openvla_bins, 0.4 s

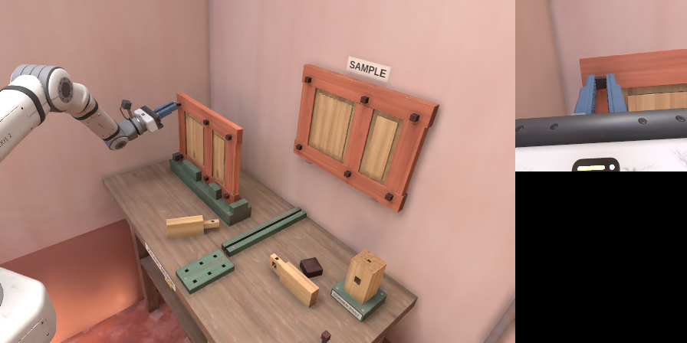R -304 -232 1177, 75 -53 39, 64 44 -64, 13. Base. Camera 1503, 5 -85 -52

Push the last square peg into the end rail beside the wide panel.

136 125 133 128 128 128 0 128 128 128
